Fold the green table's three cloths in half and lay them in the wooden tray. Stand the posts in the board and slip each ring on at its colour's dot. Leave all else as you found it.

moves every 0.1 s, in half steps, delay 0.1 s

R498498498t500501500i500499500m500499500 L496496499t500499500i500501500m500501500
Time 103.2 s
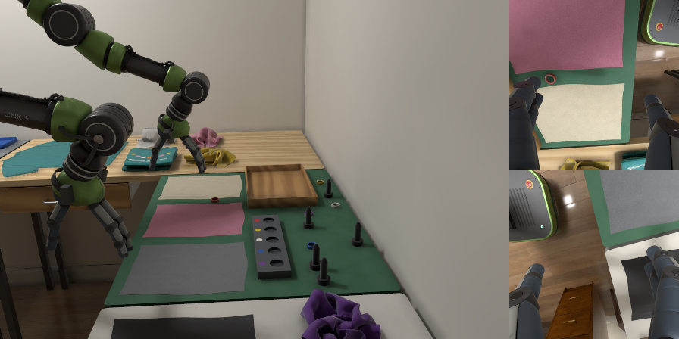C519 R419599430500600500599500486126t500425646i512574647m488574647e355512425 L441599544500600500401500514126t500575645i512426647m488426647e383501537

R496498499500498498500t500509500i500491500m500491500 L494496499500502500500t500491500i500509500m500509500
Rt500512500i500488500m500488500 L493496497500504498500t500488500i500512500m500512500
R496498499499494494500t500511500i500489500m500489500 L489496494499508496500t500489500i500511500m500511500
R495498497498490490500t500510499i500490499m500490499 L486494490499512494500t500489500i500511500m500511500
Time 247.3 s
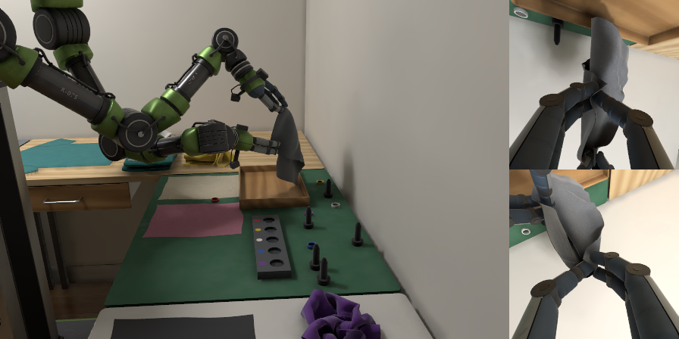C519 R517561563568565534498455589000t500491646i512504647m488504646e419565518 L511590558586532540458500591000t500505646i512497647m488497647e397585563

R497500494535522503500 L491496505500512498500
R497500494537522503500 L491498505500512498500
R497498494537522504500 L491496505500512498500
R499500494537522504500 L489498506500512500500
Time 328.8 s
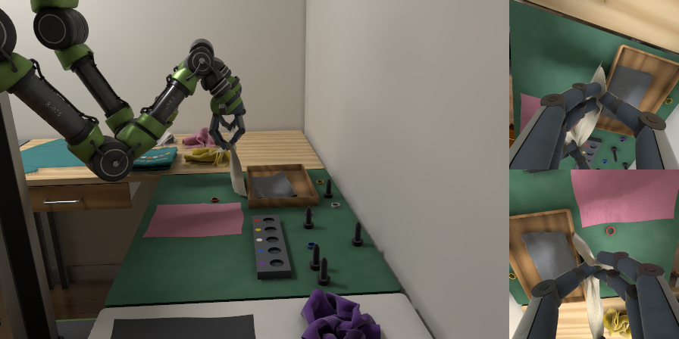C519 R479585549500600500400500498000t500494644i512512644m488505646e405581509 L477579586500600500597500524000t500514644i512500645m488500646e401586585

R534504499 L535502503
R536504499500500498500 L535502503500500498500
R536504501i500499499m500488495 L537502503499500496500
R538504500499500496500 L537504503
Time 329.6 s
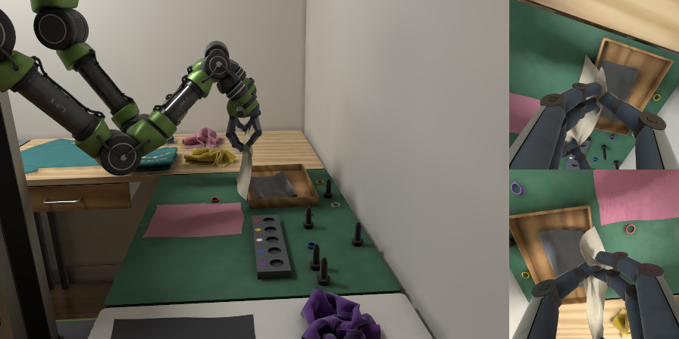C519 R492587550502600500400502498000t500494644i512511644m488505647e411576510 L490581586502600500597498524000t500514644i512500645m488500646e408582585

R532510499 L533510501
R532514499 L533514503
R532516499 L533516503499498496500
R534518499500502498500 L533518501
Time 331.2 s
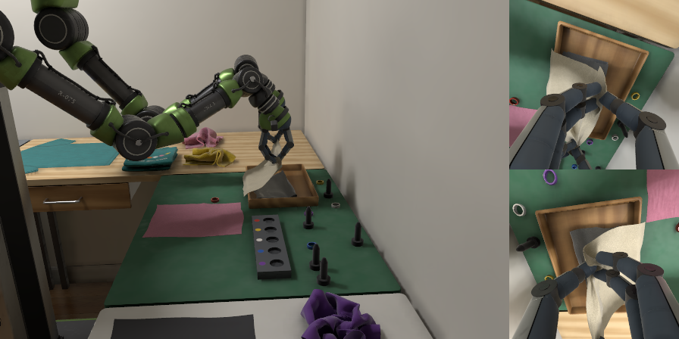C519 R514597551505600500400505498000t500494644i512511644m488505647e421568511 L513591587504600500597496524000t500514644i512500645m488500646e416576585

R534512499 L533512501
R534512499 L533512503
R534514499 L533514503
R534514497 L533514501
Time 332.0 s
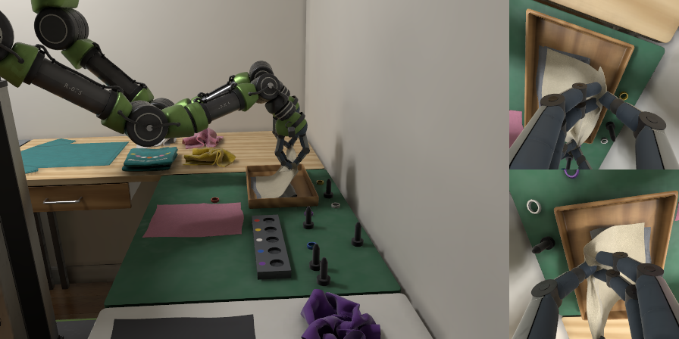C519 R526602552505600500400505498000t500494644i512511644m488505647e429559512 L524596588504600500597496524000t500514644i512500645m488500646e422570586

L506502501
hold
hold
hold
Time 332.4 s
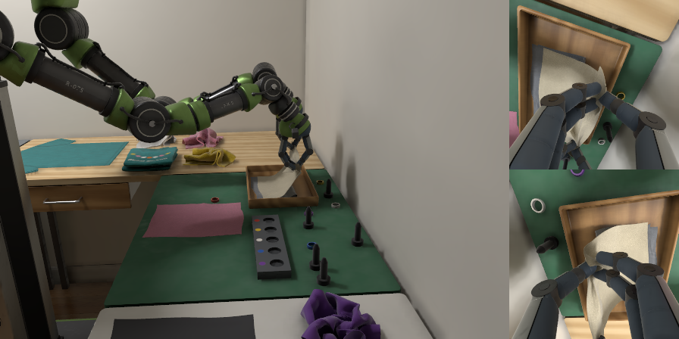C519 R528602552505600500400505498000t500494644i512511644m488505647e430557513 L526597588505600500597495524000t500514644i512500645m488500646e424569586

R499502496 L498500500
R499504496500500502500 L498504500500500502500
R502508498501502504500 L498510500501500504500
R502512498501502506500 L498516500501500506500
R500514498499500508500 L496520499499500508500
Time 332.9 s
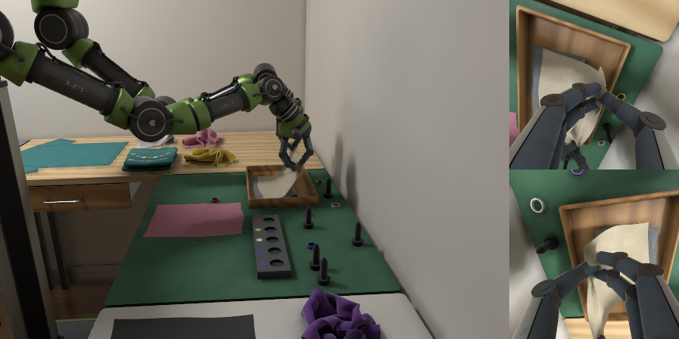C519 R528603552504600500400504498000t500494644i512511644m488505647e431556513 L526598588504600500597496524000t500514644i512500645m488500646e424569586

R497516496499500508500 L492522499500500512500
R493514497500500510500 L486520498500500514500
R487512496500500510500 L480520499500500516500
R483508496500500510500 L475518498498500516500
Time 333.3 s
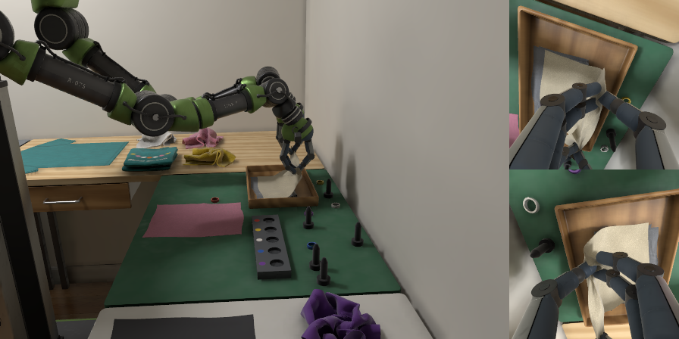C519 R528606552499600500400499498000t500494644i512511644m488505647e433553513 L525602588498600500597502524000t500514644i512500645m488500646e425567586

R479506497500500510500 L471516498499500518500
R480506499500500510500 L469514499499498518500
R480508499500500510500 L469514499499498520500
R480506499501500508500 L469512499499500518500
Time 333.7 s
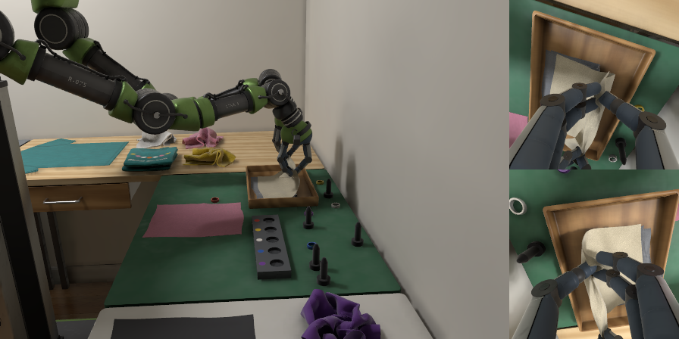C519 R525608552493600499400493498000t500494644i512511644m488505647e433552513 L520605588486599499596513524000t500514644i512500645m488500646e426566586

R479506497501500508500 L469512497499500518500
R479506497499500508500 L469514497499500518500
R481506497499500506500 L469514497501500518500
R484508498499500506500 L473516498501500518500
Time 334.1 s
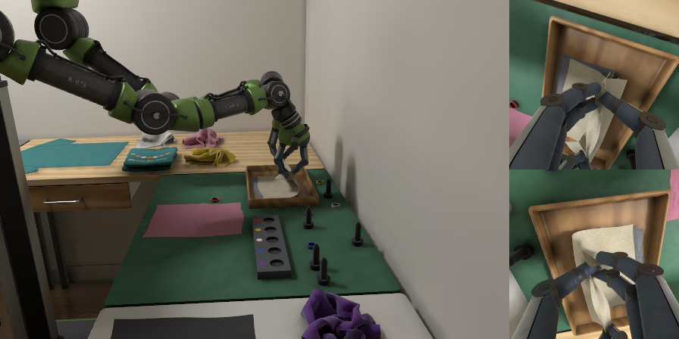C519 R522609552489599500401489498000t500494644i512511644m488505647e433553513 L516608588477597499594522524000t500514644i512500645m488500646e427566586

R486510498 L475518498500500514500
R488512498501500504500 L482520499500500512500
R491512497 L488520500
R496514499 L494520499
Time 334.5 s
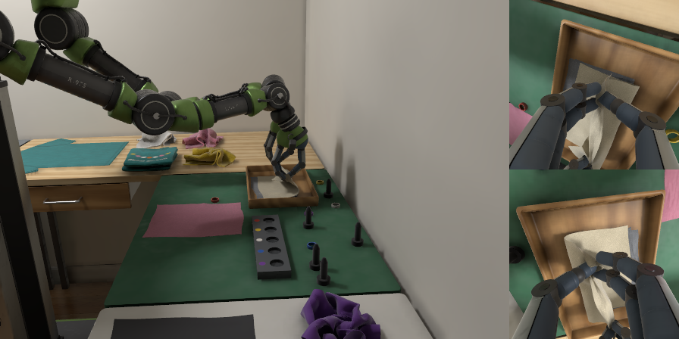C519 R520611552485599499401485498000t500494644i512511644m488505647e433553513 L512611587468595499592531524000t500514644i512500645m488500646e427565586

R502514498 L500518500500500498500
R506514499500500498500 L504518499499500494500
R510514498499500496500 L506516501500500490500
R510514498 L508516501500500488500
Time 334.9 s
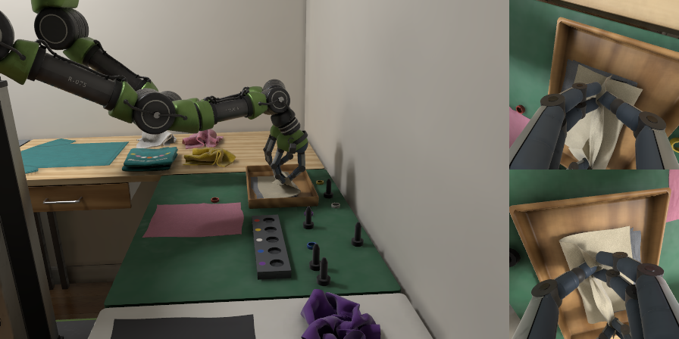C519 R521614552485599499401485498000t500494644i512511644m488505647e433552513 L512614587468595499592531524000t500514644i512500645m488500646e427565586

R510514498501500496500 L510516500502500488500
R510512497 L510514498500500488500
R508510497 L508512499500500490500
R506506497500500498500 L506510499501500492500
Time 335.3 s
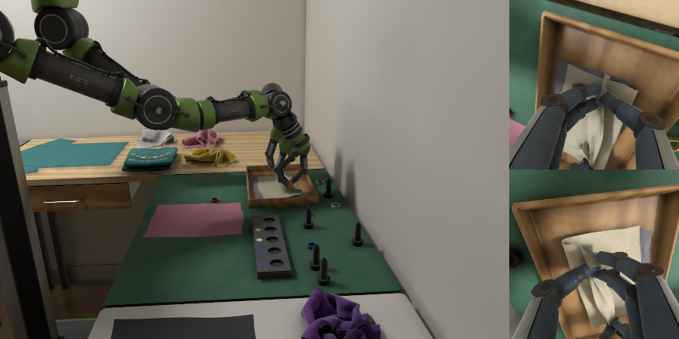C519 R523616552487599500401487498000t500494644i512511644m488505647e435549514 L514617588475597499594525524000t500514644i512500645m488500646e425567586

R502504498
L502502500
hold
hold
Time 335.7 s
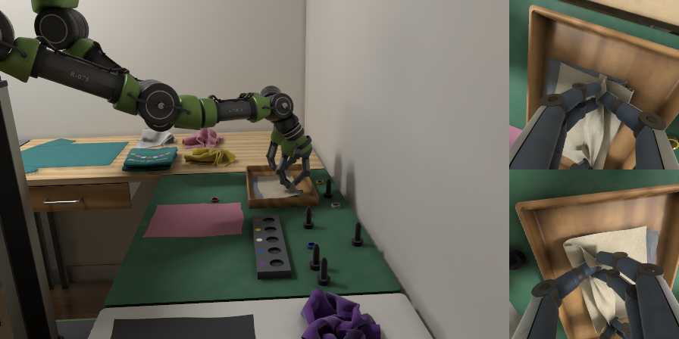C519 R524618552488599499401488498000t500494644i512511644m488505647e436547514 L515619588478598499595522524000t500514644i512500645m488500646e424568586

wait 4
R495496495
hold
hold
R495498497
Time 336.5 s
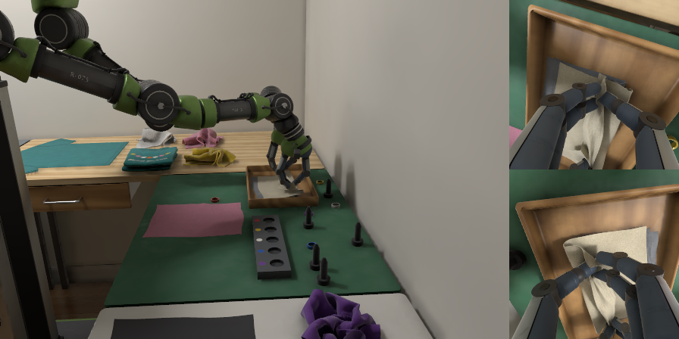C519 R524618552488599499401488498000t500494644i512511644m488505647e436547514 L515619588478598499595522524000t500514644i512500645m488500646e424568586

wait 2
R495496497 L496498501
Rt500505497i500501500m500493496 Lt500494498i500502498m500502498
R493496497t500492500i500509502m500507499 L494496499t500503500i500488500m500488500
R491496497500500502500t500480502i500515503m500519500 L492496499t500512501i500479501m500476501
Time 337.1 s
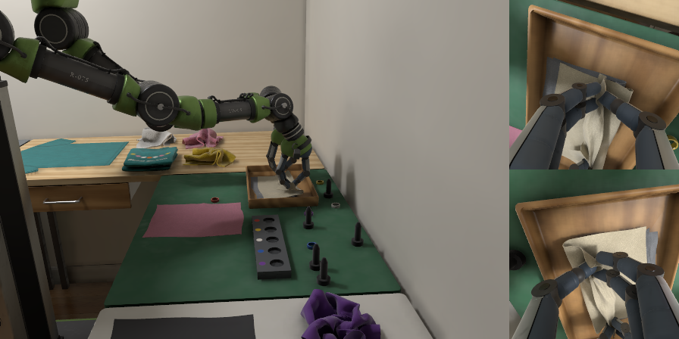C519 R524617552488599499401488498000t500494644i512512644m488505647e436547514 L515619588478598499595522524000t500514644i512499645m488500646e424568586

R490494498t500477502i500515502m500523500 L490494498t500515502i500478501
R488492498501500504500m500518501 L490494498i500481501m500481501
R487492496 L490494498
R487494496499500504500 L490496498
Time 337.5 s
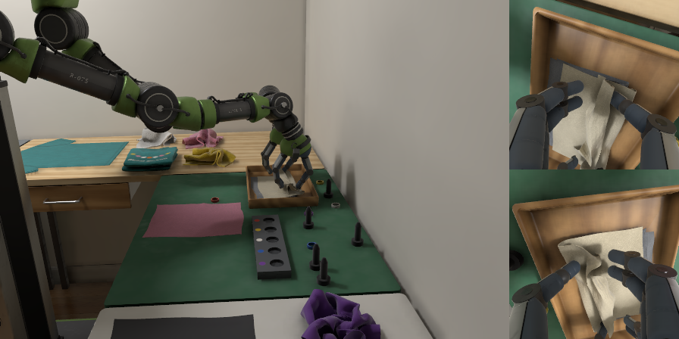C519 R523617552486599500401486498038t500472645i512527646m488527647e435549514 L514618588478598499595522524036t500528645i512475646m488475647e423570586

R487496496m500501500 L490496498
R488494498501500504500 L490496498
R488494498501500504500 L490494498
R488494498501500504500 L490494500
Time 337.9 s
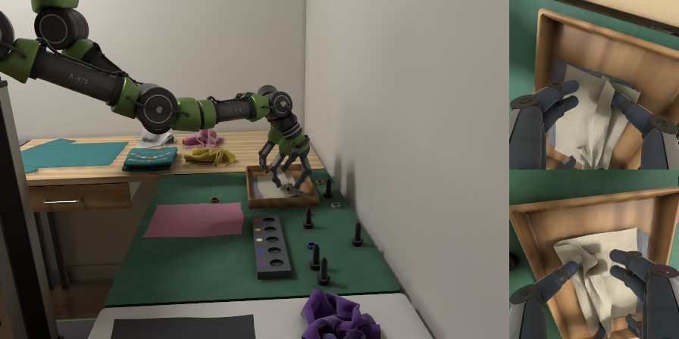C519 R521616552484599499401484498040t500471645i512528646m488528647e435549514 L513618588478598499595522524039t500528645i512473646m488473647e422571586

R488494498501500504500 L490494500
R487494496501500504500 L488494500
R487494496501500504500 L488494498
R487494496 L488494498
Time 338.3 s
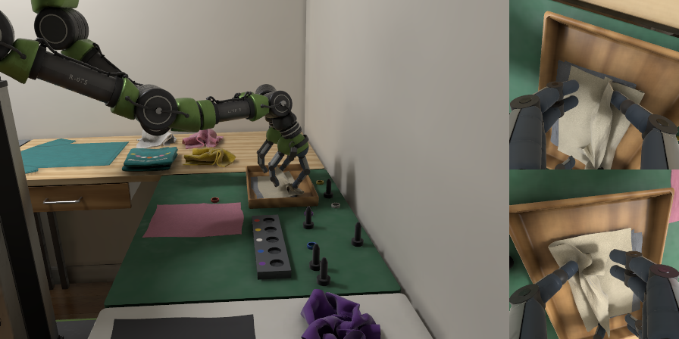C519 R520616551482598499402482498040t500471645i512528646m488528647e435550514 L511617588478598499595522524039t500528645i512473646m488472647e421572586

R485494496498500502500 L488496498
R481496497 L486496498
R479498497 L486496498
R477500495 L484496498
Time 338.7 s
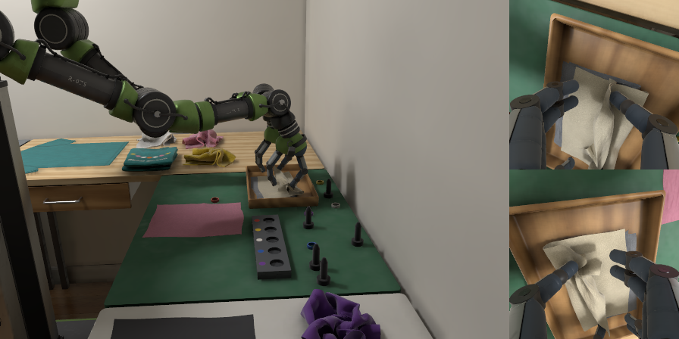C519 R518615551481598499402481498040t500471645i512528646m488528647e434552513 L509617587478598499595522524039t500528645i512473646m488472647e420573586

R477498495 L484498498
R477498495 L484498498
R477498495 L484498498
R475500496 L484496498
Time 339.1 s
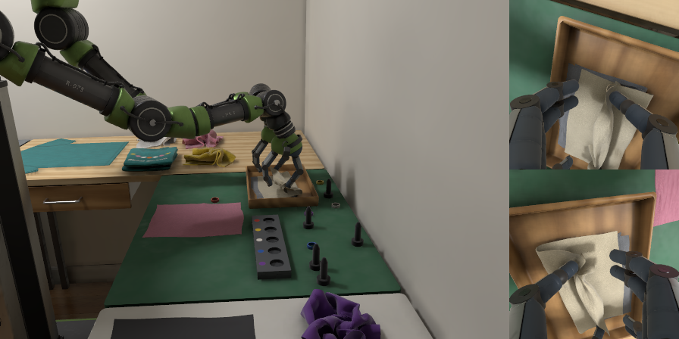C519 R514615551481598499402481498040t500471645i512528646m488528647e431557512 L507617587478598499595522524039t500528645i512473646m488472647e418575586

R475500498 L483496496
R477500497 L483496496
R477496497 L483494496500500498500
R477494495 L484492498
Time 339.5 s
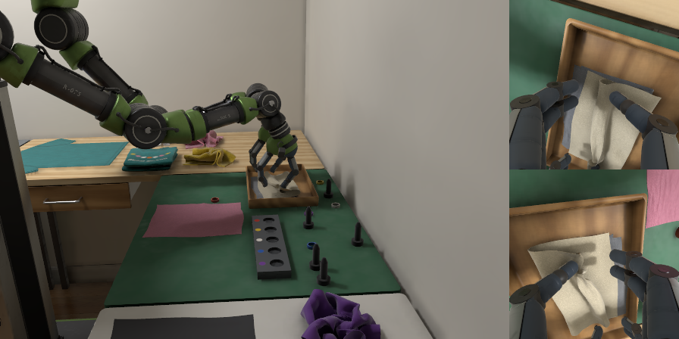C519 R511616551481598499402481498040t500471645i512528646m488528647e427561512 L505616587478598499595521524039t500528645i512473646m488472647e416576586

R475488498502500498500 L484486498499500496500
R475482498 L484482498501500496500
R475478498501500496500 L484476498501500494500
R475472498499500496500 L484472498501500494500
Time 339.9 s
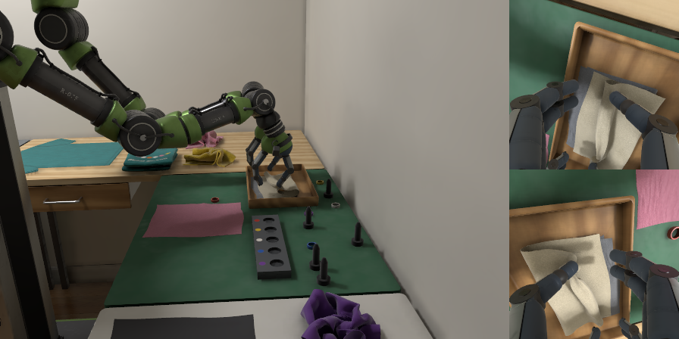C519 R507613550482598499402482498040t500471645i512528646m488528647e423566510 L502614587481598499595519524039t500528645i512473646m488472647e413579586

R475470496499500494500 L484468498501500492500
R475466498501500494500 L481466497501500492500
R473462496501500492500 L479462497501500492500
R471458496501500492500 L479456497500500490500
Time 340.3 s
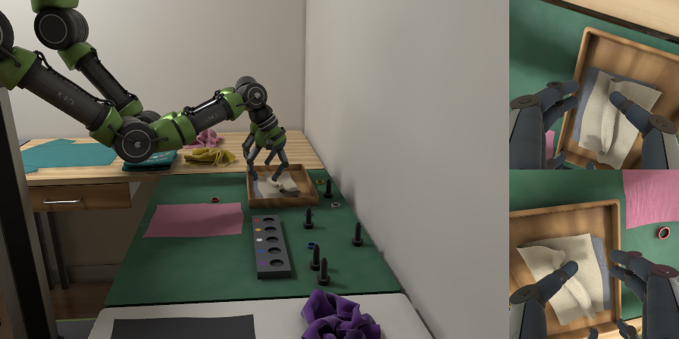C519 R504609550485599499401485498040t500471645i512528646m488528647e421569510 L500609587485599499596515524039t500528645i512473646m488472647e410581586

R469454495500500490500 L477452497500500490500
R469452495500500490500 L477452497500500490500
R471452496500500490500 L479452497500500490500
R473456496501500492500 L482458499501500492500
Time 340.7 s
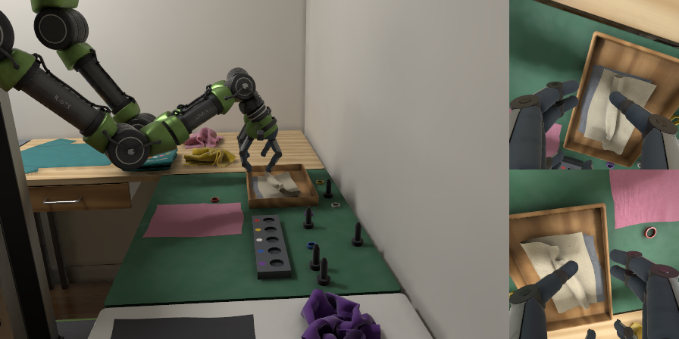C519 R499602549491600500400491498040t500471645i512528646m488528647e416573509 L497602587491600500597509524039t500528645i512473646m488472647e408583585

R479466497499500494500 L484466498501500494500
R485478496499500496500 L488476500
R491486497 L492486499499500496500
L496492499500500498500
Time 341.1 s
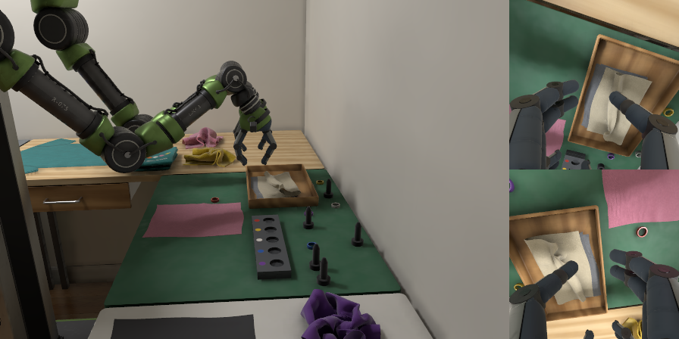C519 R496597549495600500400495498040t500471645i512528646m488528647e414575509 L495597587494600500597505525039t500528645i512473646m488472647e406583585

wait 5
R498500500
R500500500
hold
R500498500
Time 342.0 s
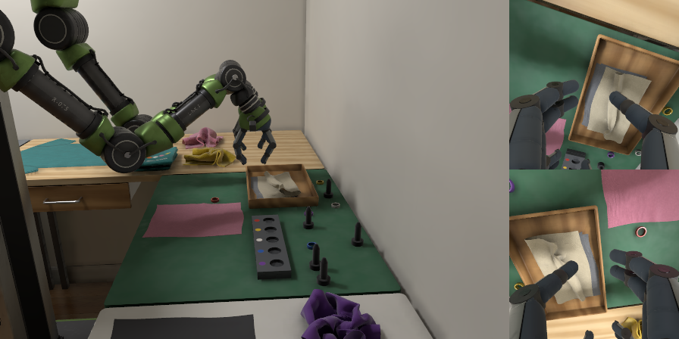C519 R496596549495600500400495498040t500471645i512528646m488528647e414575509 L495596587495600500597505525039t500528645i512473646m488472647e406584585

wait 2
R502502500500500498500 L500502498
R506506499 L504506499500500498500
R516512502499500496500 L510514498
R525518502501500494500 L516520500499500496500
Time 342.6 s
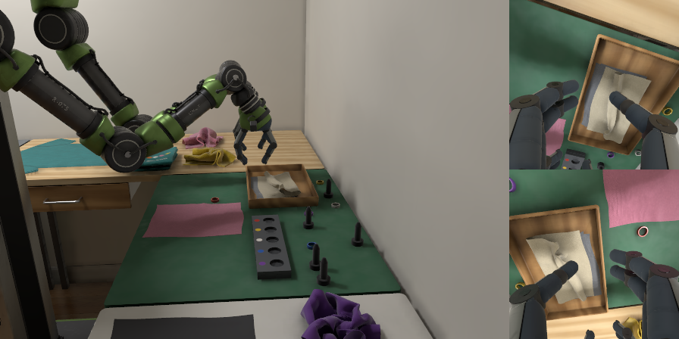C519 R497597549495600500400495498040t500471645i512528646m488528647e414575509 L495597587495600500597505524039t500528645i512473646m488472647e406584585

R535524503501500492500 L522528499501500494500
R539530504501500492500 L526532500501500494500
R543532504500500490500 L528534498501500492500
R545532503500500490500 L528536500501500492500
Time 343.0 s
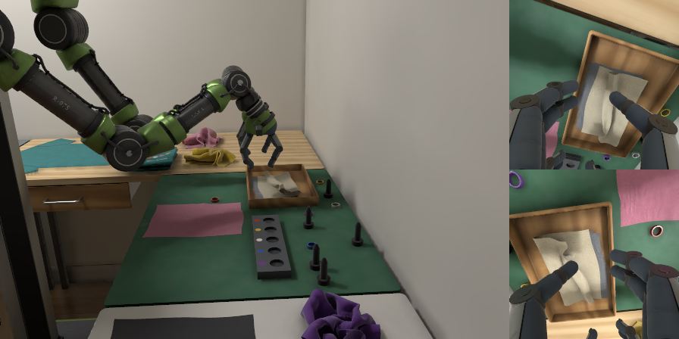C519 R502601550499600500400499498040t500471645i512528646m488528647e415574509 L498601587498600500597502525039t500528645i512473646m488472647e406584585

R545532503502500490500 L528536500501500492500
R545532505502500490500 L528536500501500492500
R543532506500500490500 L528536500501500492500
R541532506500500490500 L528534498501500492500
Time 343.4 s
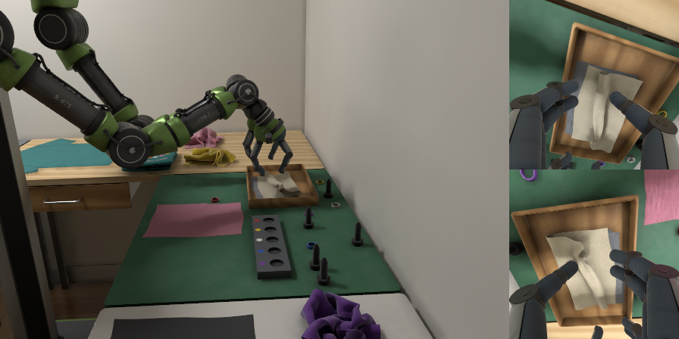C519 R510606551504600500400504498040t500471645i512528646m488528647e417572509 L504607587502600500597498525039t500528645i512473646m488472647e405584585

R535530505500500490500 L522532499
R527528502 L518530499499500494500
R516526500 L510528498
R508524499 L504526499
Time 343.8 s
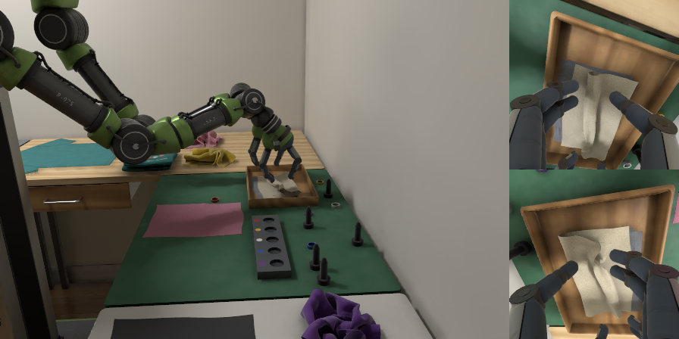C519 R517611552509600500400509498040t500471645i512528646m488528647e419570510 L508613587505600500597495524039t500528645i512473646m488472647e405584585

R502524500 L500524498
R500522498 L500522500
R498520498500500498500 L498520498
R498518498 L498518498
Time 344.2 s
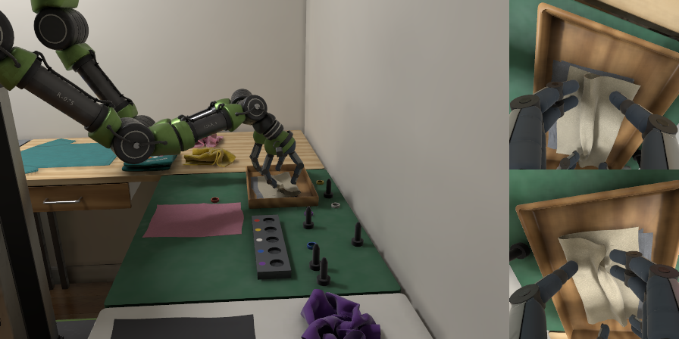C519 R518616552509600500400509498040t500471645i512528646m488528647e420570510 L509617587506600500597494525039t500528645i512473646m488472647e405584586

R498514498 L498514498
R498508498
R498504498 L498504500
hold
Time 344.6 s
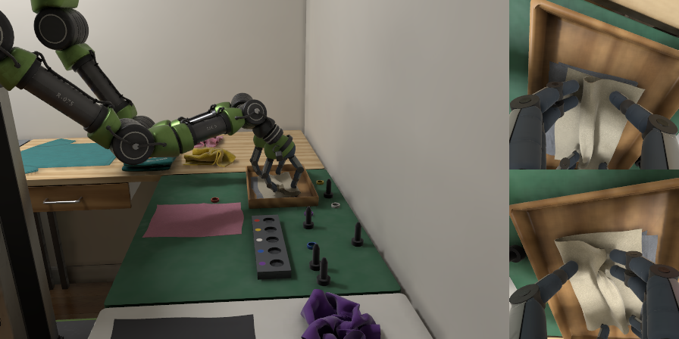C519 R518618552510600500401510498040t500471645i512528646m488528647e419570510 L509620587506600500597494525039t500528645i512473646m488472647e404585586

hold
L498498498
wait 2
Rt500505500i500496500m500495500 Lt500495500i500504500m500505500
L496498499
Rm500495500 Lt500495500i500504500m500505500
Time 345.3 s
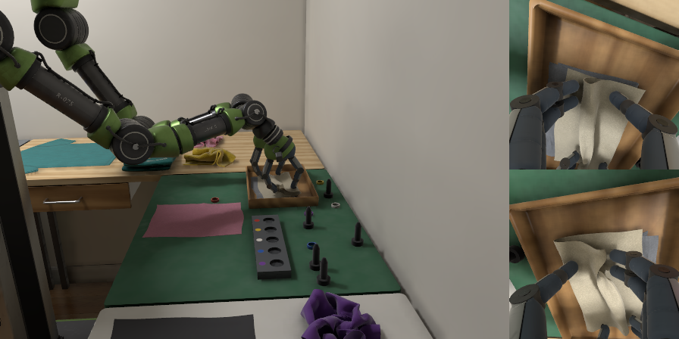C519 R518619552510600500401510498036t500473645i512526646m488526647e419570510 L509620587506600500597494525035t500526646i512474646m488474647e404585586

Rt500504500i500496500m500495500 L496500499t500495500i500504500m500505500
Rt500504500m500495500 L496500499t500495500i500504500m500505500
Rt500504500i500496500m500495500 Lt500495500i500504500m500505500
Rt500504500i500496500m500495500 L496498499t500495500i500504500m500505500
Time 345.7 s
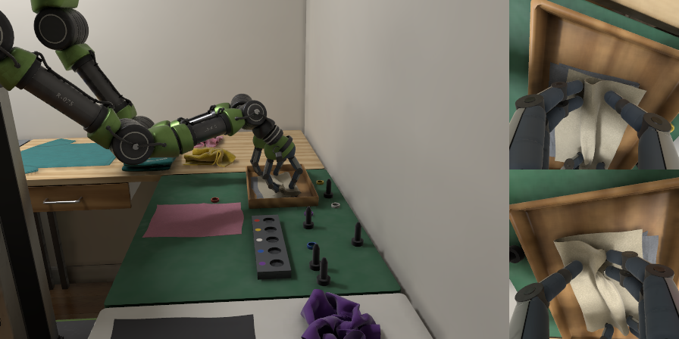C519 R518619552510600500401510498027t500477645i512522646m488521647e419570510 L508621587506600500597494525025t500521645i512478646m488480647e404585586

Rt500504500m500495500 Lt500495500i500504500m500505500
Rt500504500i500496500m500495500 Lt500495500i500504500m500505500
Rt500504501i500496501m500495500 Lt500495500i500504500m500505500
Rt500504501m500495500 Lt500495500i500504500m500505500
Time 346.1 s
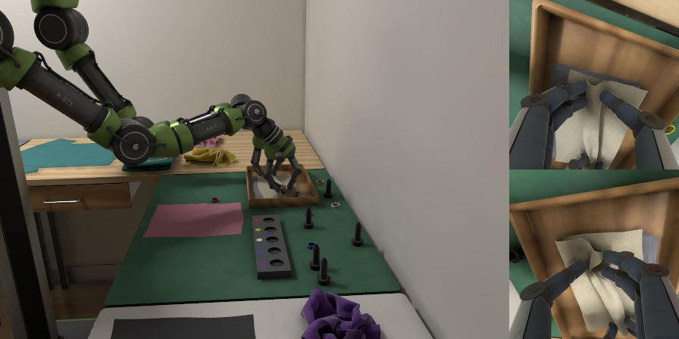C519 R518619552510600500401510498018t500482645i512519646m488515647e419570510 L508621587506600500597494525014t500515645i512483646m488485647e403585586

Rt500505500i500496500m500495500 Lt500495500i500504500m500505500
Rt500506500i500494500m500495500 Lt500495500i500504500m500505500
Rt500506500m500494500 Lt500495500i500504500m500505500
Rt500506500i500495500m500494500 Lt500495500i500504500m500506500
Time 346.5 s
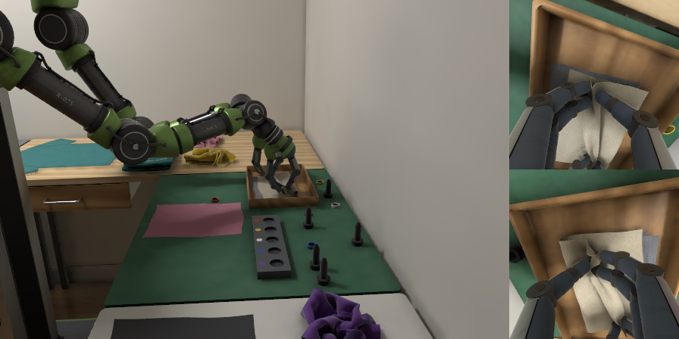C519 R518619552510600500401510498007t500488646i512514647m488509647e419570510 L508621587506600500597494525003t500509646i512487646m488491647e403585586

Rt500506500i500494500m500494500 Lt500495500i500505500m500506500
Rt500506500i500494500m500494500 Lt500494499i500505500m500506499
Rt500507499i500494499m500495499 Lt500495499i500505500m500506499
Rt500503498i500493499 Lt500497499i500505500m500504499
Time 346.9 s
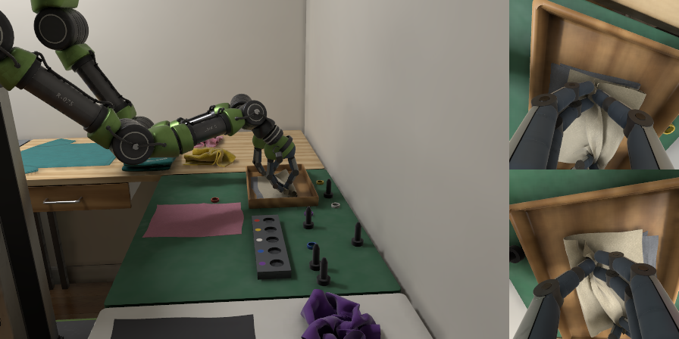C519 R518619552510600500401510498000t500492647i512508647m488505648e419570510 L508621587506600500597494525000t500506647i512492647m488494648e403585586

Rt500503498i500493499 Li500506500
Ri500492499 Li500507499
Rt500509496i500495497m500493497 Lt500493497i500504498m500507497
Rt500515494i500492495m500490495 Lt500488494i500507496m500511495
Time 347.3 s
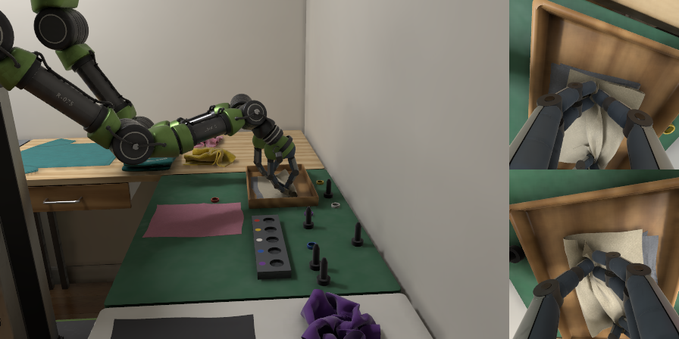C519 R518619552510600500401510498000t500491647i512506648m488504648e419570510 L508621587506600500597494525000t500507647i512494648m488494648e403585586

Rt500519491i500489493m500487493 Lt500483492i500511494m500514493
Ri500489494 Lt500483491m500515493
Lt500483492
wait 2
R498496498 L498496498
R498494498 L498494498
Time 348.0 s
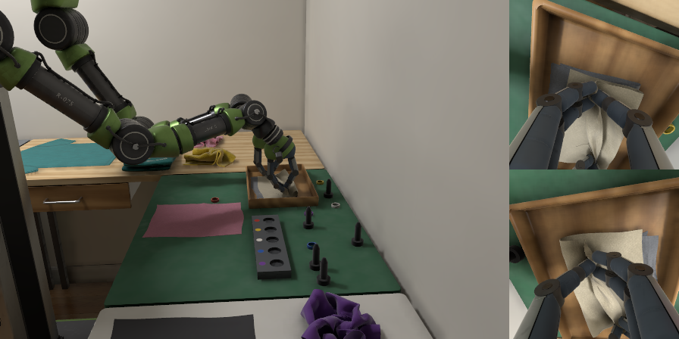C519 R518619552510600500401510498000t500493646i512506647m488504648e419570510 L508621587506600500597494525000t500505647i512495647m488495648e403585586

R498490498 L500488498
R496488499 L500484500
R496484499500500502500 L502480500
R496482499 L500478500
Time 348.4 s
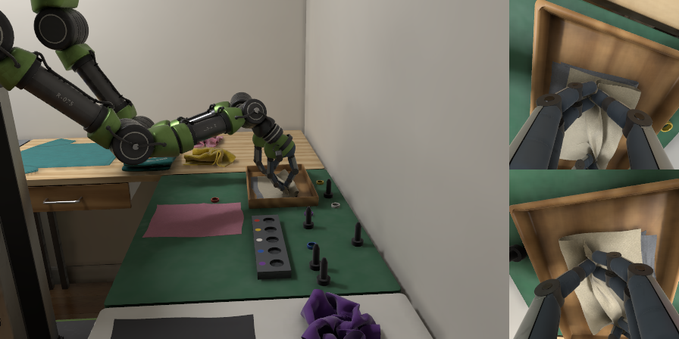C519 R518618552510600500401510498000t500493646i512506647m488504648e419570510 L508619587506600500597494525000t500505647i512495647m488495648e404585586

R498480500 L502476500
R498480498500500502500 L500476498500500502500
R496480499 L502474498
R496478499 L502472498
